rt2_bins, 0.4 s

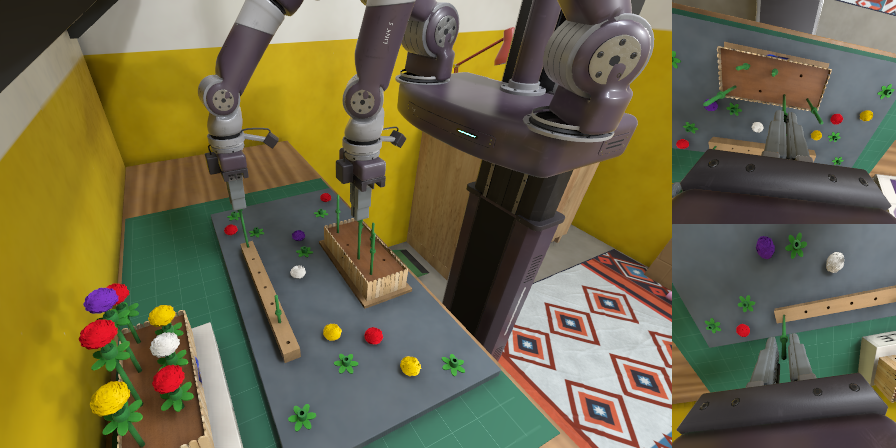R 550 -162 172, 1 0 -100, 2 100 1, 18. L 343 18 190, -1 1 -100, 2 100 1, 5. Base. Camera 643 526 564, -36 -74 -57, -90 44 0

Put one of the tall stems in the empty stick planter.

0 128 128 128 128 128 128 207 128 128 128 128 128 128 255 128 128 128
